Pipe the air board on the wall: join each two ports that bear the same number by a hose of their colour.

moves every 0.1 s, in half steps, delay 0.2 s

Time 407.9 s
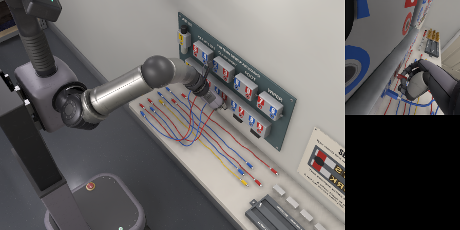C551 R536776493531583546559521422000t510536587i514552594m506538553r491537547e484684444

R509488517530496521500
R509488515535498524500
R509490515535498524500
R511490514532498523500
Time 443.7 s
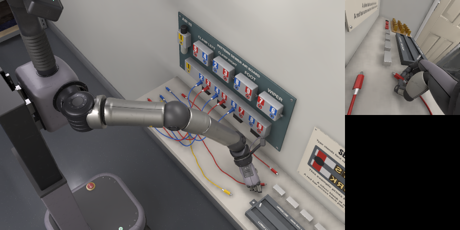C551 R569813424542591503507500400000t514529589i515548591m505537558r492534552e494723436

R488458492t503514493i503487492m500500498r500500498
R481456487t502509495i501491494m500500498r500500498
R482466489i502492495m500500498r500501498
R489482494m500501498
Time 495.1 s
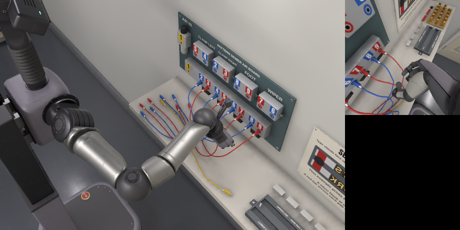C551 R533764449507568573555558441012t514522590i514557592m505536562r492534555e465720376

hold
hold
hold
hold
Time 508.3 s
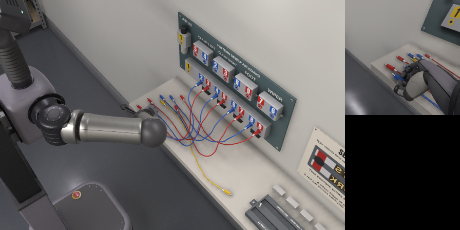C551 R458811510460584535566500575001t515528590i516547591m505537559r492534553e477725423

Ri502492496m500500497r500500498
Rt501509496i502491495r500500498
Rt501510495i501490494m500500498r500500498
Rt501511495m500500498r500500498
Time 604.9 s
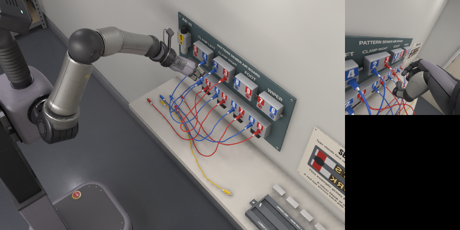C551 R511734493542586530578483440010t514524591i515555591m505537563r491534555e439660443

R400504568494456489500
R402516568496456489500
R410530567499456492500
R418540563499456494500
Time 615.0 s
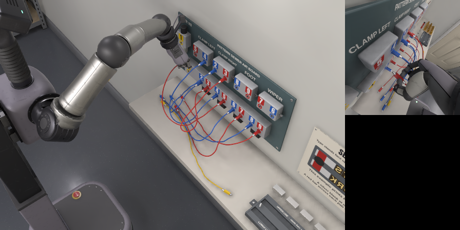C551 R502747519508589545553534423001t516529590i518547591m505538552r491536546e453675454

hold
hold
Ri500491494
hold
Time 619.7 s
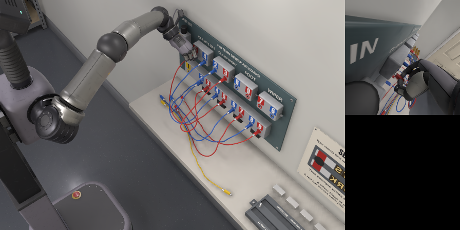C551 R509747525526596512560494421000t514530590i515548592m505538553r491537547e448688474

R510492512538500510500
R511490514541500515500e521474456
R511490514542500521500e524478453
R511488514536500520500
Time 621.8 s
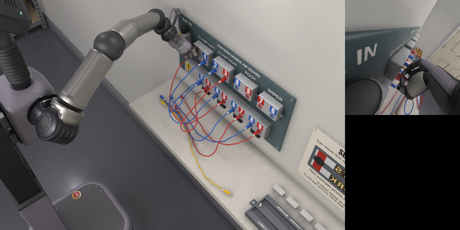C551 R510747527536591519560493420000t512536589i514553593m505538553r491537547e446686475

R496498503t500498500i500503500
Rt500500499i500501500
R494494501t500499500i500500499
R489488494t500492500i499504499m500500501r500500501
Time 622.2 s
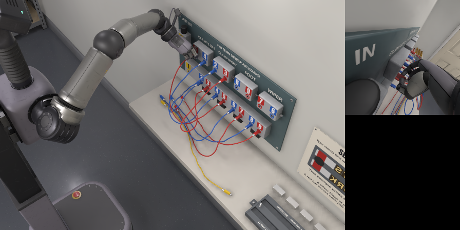C551 R510746527536591520560493421000t512535589i514555594m505538553r491537547e446685474

R475476484500498500500t501490501i500505498m500499504r500499504
R459464473500496500500i500504498m500500505r500498505
R449458466500488500500t501495501i500498499m500500505r500498506
R447458467498478500500t501498501i500496500m500500505e467428451
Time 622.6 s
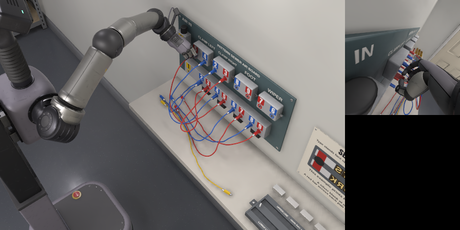C551 R508744526536591520561493421008t513527589i514559592m505537555r491536549e444681471

R455466473496468503500m500499504r500499503e471436448
R464472482496460503500i500498500m500499503
R472478489496456503500
R472480493496454503500i500499500m500500501
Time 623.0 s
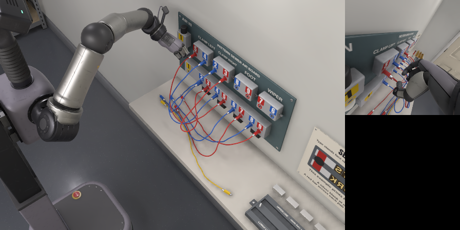C551 R499738521533591524571492430010t514524590i514556592m505537561r491534555e439669463

R471482495496452503500
R471482499496452503500
R470484501496452503500
R470486503496454503500
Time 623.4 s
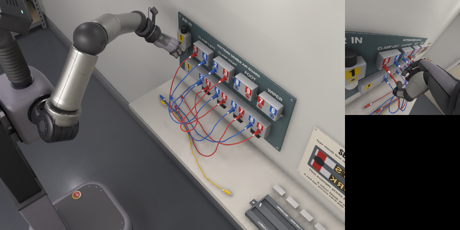C551 R495735520526592529586492449009t514524590i514556592m505536562r491534555e438665456

R468488506498454502500
R469494508498454502500
R469500509496454503500
R471506511496454503500
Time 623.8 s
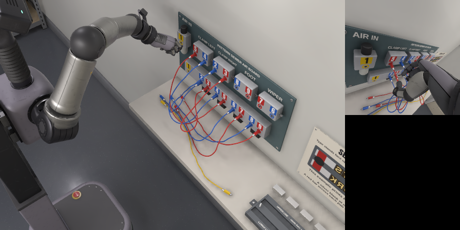C551 R490733520515593533596493475009t514524590i514555592m505536562r491534555e439661447

R474512515496454503500e517504473
R478516514498452502500e522508476
R480522514496452503500
R484524511496454503500
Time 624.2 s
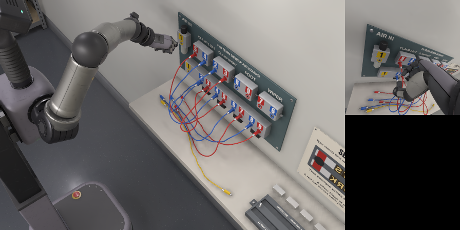C551 R485734522505594534600494502009t514524590i514555592m505536562r491534555e442661441

R486528511496454503500
R488528510498454502500
R490530510498452502500
R492532510498452502500
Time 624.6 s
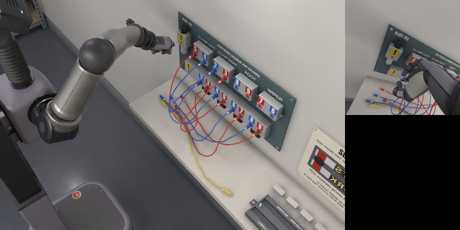C551 R482738524494595532596496529009t514524590i514555592m505536562r491534555e447664437

R494532509496452503500
R494532509496454503500
R493536507496456501500
R493544507498458500500
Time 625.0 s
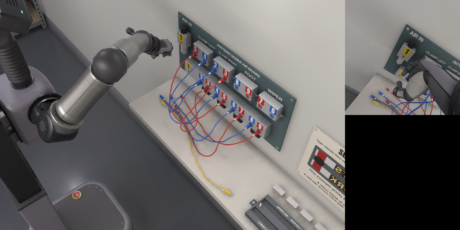C551 R480743526484595528583498555009t514524590i514555592m505536562r491534555e455670434

R493564507498468500500
R493584507498478500500
R493606507500488500500e511526549
R495618507e507526562
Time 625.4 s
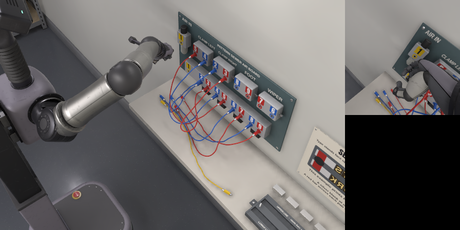C551 R479751527478595521568500574009t514524590i514555592m505536562r491534555e464679432

R499626504e521550551
R503626504e540586530
R511626502e549612514
R515624503e545620504
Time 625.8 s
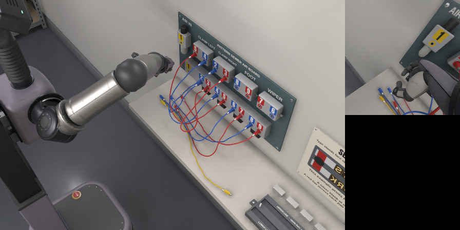C551 R479770528477595520564500577009t514524590i514555592m505536562r491534555e466685441

R517618503e535616504
R514608502e525610504
R510586500e514584502
R506562499500500500500e508560499
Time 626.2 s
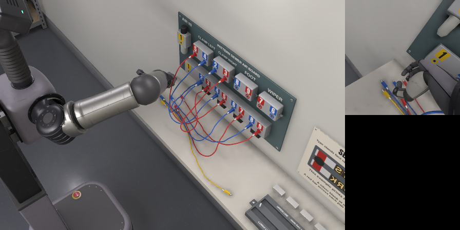C551 R481792528476595520564500577009t514524590i514555592m505536562r491534555e474704443

R502532500e503532504
hold
hold
hold
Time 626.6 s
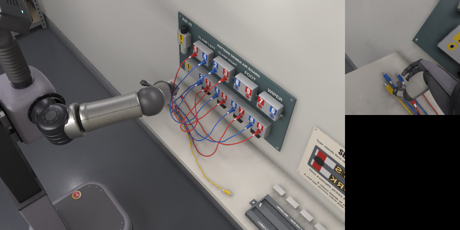C551 R483804528476595520564500577009t514524590i514555592m505536562r491534555e475715443

hold
hold
R486508513
R472518527
R462530539
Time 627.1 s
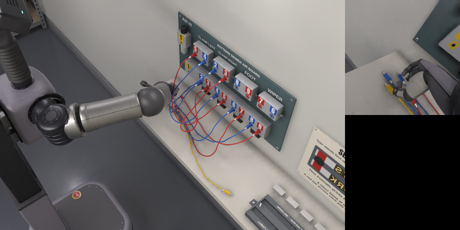C551 R482805529476595520564500577009t514524590i514555592m505536562r491534555e475716444

R461534541
R471534532
R482530515
R498518498
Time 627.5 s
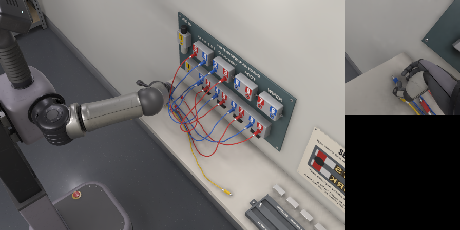C551 R477810534476595519564500577009t514524590i514555592m505536562r491534555e474720448

R508508486
R513502481
R511502482
Rt500499500r500500501
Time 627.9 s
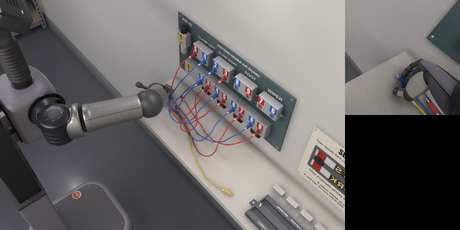C551 R477813534476595520564500577009t514524590i514555592m505536562r491534555e474724449

hold
R500500498
Rt501504500i501496500
Ri501495500
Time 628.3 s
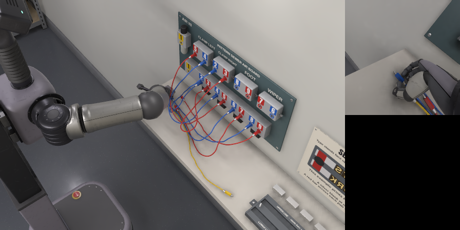C551 R478813532476595520564500577010t514524590i514555592m505536562r491534556e474724447

Ri500495500
Rt500502500i500495500
Ri501495500
Rt499498500i500499500
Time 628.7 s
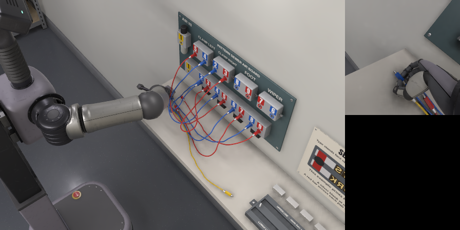C551 R478813532476595520564500577004t515527590i515551592m505536562r491534556e475724447

Rt501506496i502492495m500500499r500500499
Rt502515491i503485489m500500497r500500497
Rt503521487i504481485
Ri503484488m500500497
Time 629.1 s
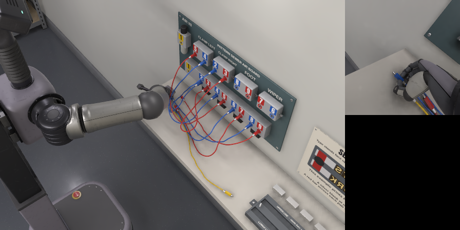C551 R478813532476595520564500577001t515528590i516547591m505536562r491534555e475724447

R498498500t503521487i504481487m500500497r500500498
R498486500r500500498
R496474499i504481486m500500497r500500498
R489460494t503518489i504484489r500500498e507476481
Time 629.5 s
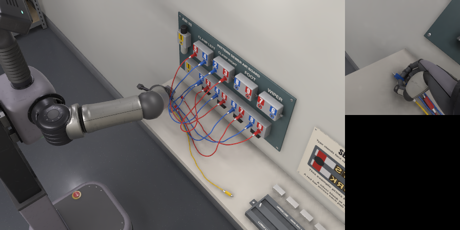C551 R478813532476595520564500577000t515529590i516547591m505536558r491534552e475724447

R481456487t502513492i502488491m500500498r500500498e506476475
R482466489t502509495i502491494m500500498r500501498e506482477
Rm500500498r500501498e502486489
R496494499m500501498r500501498
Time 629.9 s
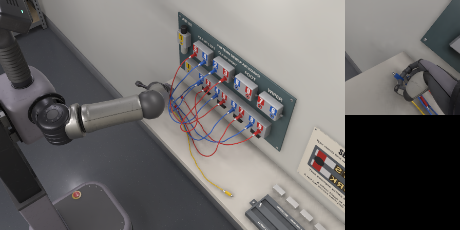C551 R476806531476595520564500577000t515529590i517547592m505537555r491534549e476720444

hold
hold
Rr500501499
R496498501
R492498501 B502498500
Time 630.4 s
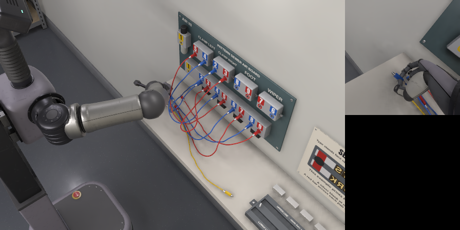C551 R476806530476595520564500577001t515529590i517547592m505537553r491535547e476719444

R484498503 B504496500
R480500502 B507494500
R474500503 B508492500
R468498504 B510490500
R464498504 B510490500
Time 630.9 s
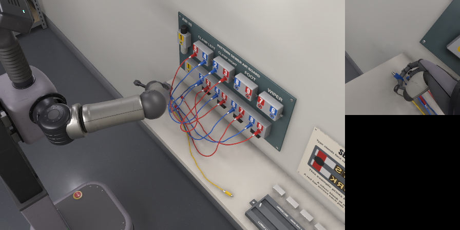C551 R476806530476595520564500577001t515529590i517547592m505538553r491536547e478719444

R464498504 B511490500
R464500504 B511490500
R464498504 B510490500
R468500504 B508491500
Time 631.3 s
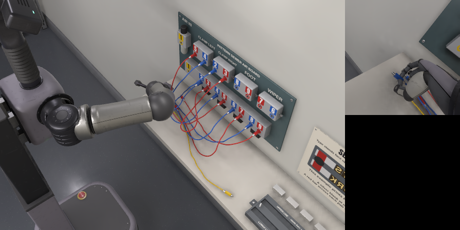C551 R477806530476595520564500577001t515529590i517547592m505538553r491536547e483721443

R472498503 B507493500
R476498502 B506495500
R484498503
hold
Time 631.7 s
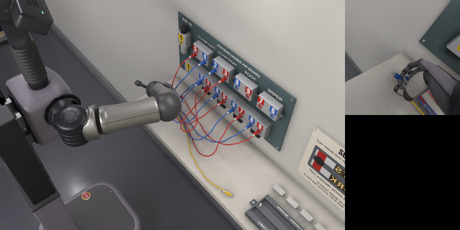C551 R477806530476595520564500577001t515529590i517547592m505538553r491536547e488722443

Rt503510495
hold
hold
hold
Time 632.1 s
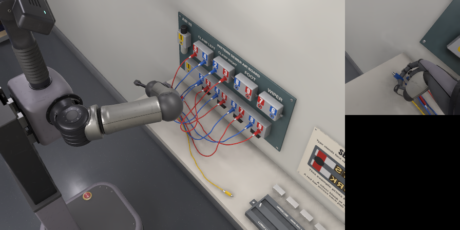C551 R476806531476595520564500577001t515529590i517547592m505538553r491536547e489722444

R488500490
R473502476500504500500
R451508452500512502500
R437512428501520504500
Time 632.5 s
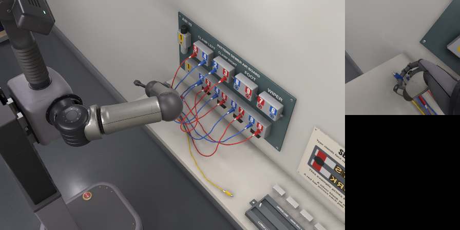C551 R476806530476595520564500577001t516529590i517547592m505538553r491536547e489722444

R433512406499530508500
R440510391499538508500e507544422
R458510379500542510500
R479508372500544510500t503512494i501489492
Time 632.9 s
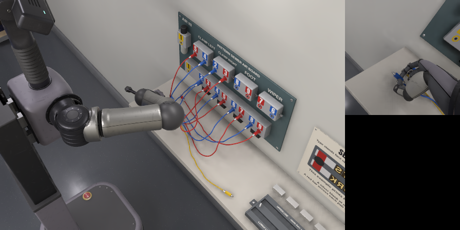C551 R467808520476595522571501570001t516529590i517547592m505538553r491536547e490727436

R502506372500544510500t503515493i502487491
R520502373500544510500t503517491i502485489
R537500376500544510500t503519489i504484488
R549498378500544510500i504484489e463484360
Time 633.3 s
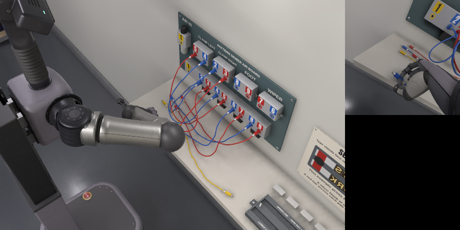C551 R462809499477593528586506550001t516529590i516546591m505538553r491536547e490732420

R558496382500544510500t502514492i502488493m500501499r500501499e449482363
R565494387499544508500t502510494i502492495e438480367
R572492388497544509500
R578490389498544511500i501491494
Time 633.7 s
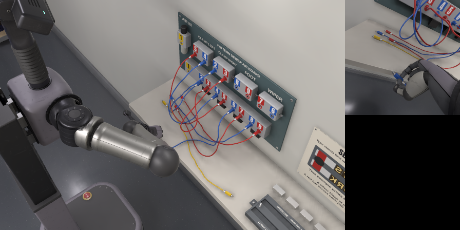C551 R471809475480591535596512523001t516529591i516546592m505538552r491537546e482729391

R582490390500546510500
R583488392500546510500
R583480396500546510500i498490493m500499501r500499501
R582470402500546510500
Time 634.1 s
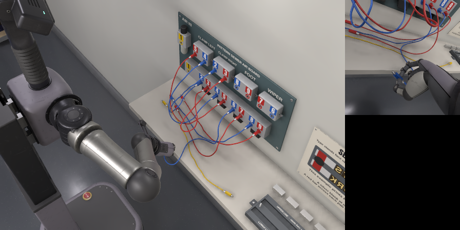C551 R483807459484591539598518501001t517529590i519547592m505538552r491537546e471726376

R580452411499544508500
R578434421499544508500
R575418432499544508500
R573406444500544510500
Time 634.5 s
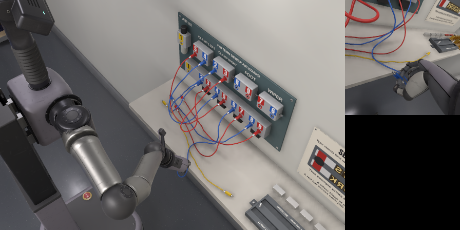C551 R497803441489590543594523474001t516529590i518547592m505538553r491536547e457725365

R573400455500544510500
R575396464500546510500
R581394474500546510500t503511494i500489492
R584392483500546510500t502513493i500487491
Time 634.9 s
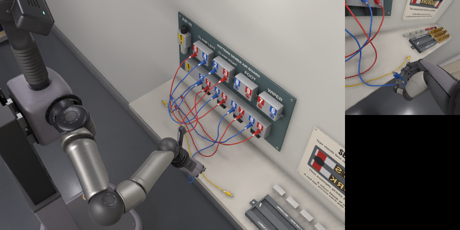C551 R510788430496589545583528451001t517529590i518547592m505537553r491536547e451725362

R586394495499540508500t503516491i502485489
R588398505499534506500t502518489
R592406516499522504500t502520487i504483488
R598414527498512502500t502518489i504485490
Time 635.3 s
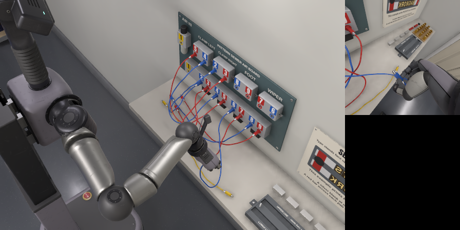C551 R525770426502589545565533432001t517529590i516546591m505537553r491536547e458724366

R603426541t502520487i504483488
R604436551500502500500t503522484i505482486
R602450559
R594462563e564474596
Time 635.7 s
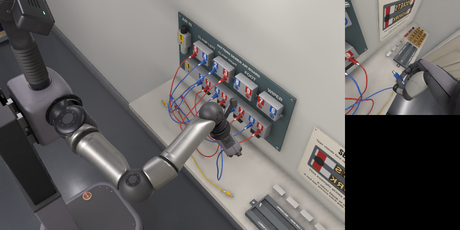C551 R541755430504589544557534425001t517529591i516546591m505537553r491536547e471719376

R575476556t502522484
R552488542
R528494523
Rt502520486i504483488
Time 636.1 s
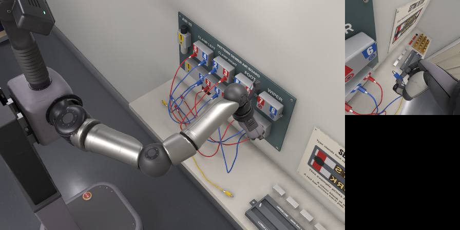C551 R558748440504589545556535425000t518529591i516546591m505537553r491536547e483714392

Rt501516489i503487491m500501499r500501499
Rt501512493i502491495
Rt501510494i502492496
hold
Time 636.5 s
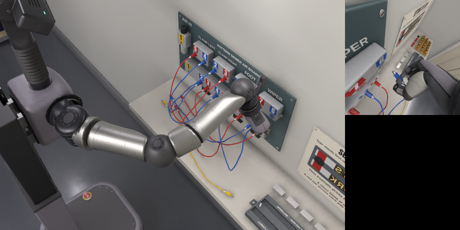C551 R562747442504589545557535425000t517529591i516546591m505538553r491536547e485713397

R503498504498496500500
R512496510498490500500i500490493m500500501r500500501
R522496519496482503500
R531496525494478503500
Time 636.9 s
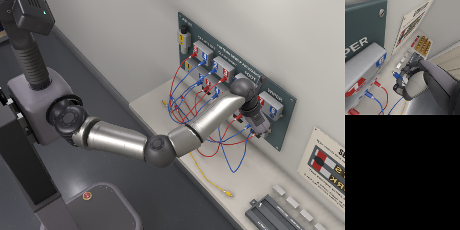C551 R562748442504589544557534425001t517529590i519547592m505538552r491537546e485713397

R531496525492480499500i502492495
R524496520487488494500
R513496516481494485500
R506494511473498476500
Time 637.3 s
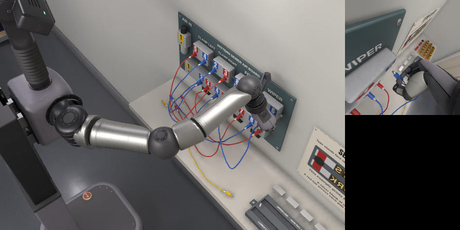C551 R567747446498591541565532432001t517529590i516547592m505538553r491537547e488711405

R502492512468500471500t501512493i501489492
R502494514466500469500t502514492i502486491
R502496514468500471500t502516490i502485489
R502496512475500476500t503518488i504483487
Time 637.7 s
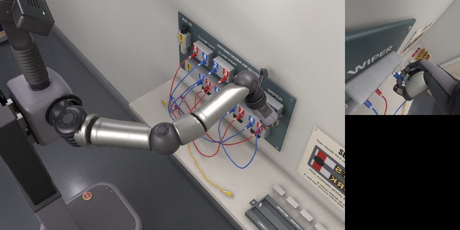C551 R569747447507595529569517429001t516529590i517547592m505538553r491537547e488711406

R502498512483500483500t504520487i505481485
Rt504521486i505480484
R504498510
hold
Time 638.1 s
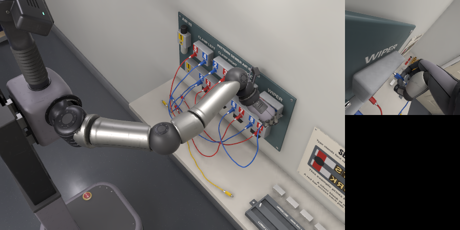C551 R569747447521597514569495428001t515530589i515547592m505538553r491537547e488711406

hold
R502498510
hold
R502498510502500500500
